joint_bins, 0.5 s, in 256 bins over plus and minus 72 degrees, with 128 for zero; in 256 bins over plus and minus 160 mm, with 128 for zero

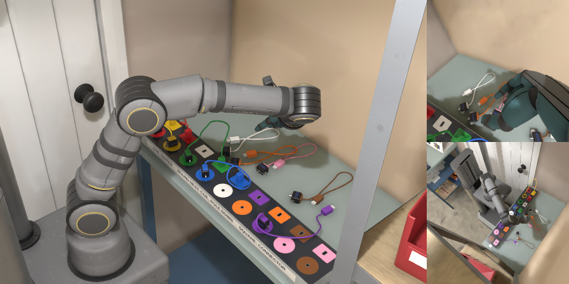R joints 28 19 0 84 41 80 -23, 478 -61 1027, -32 61 -72, 94 12 -32, 21, tips 12 16 104, 12 62 105, 5 37 62. Torso joints 465. Base. Camera -251 -778 1838, 48 59 -65, 78 -62 1

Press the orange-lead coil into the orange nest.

128 127 128 126 128 130 130 65 128 128 128 128 128 128 128 128 128 107 128 128 128
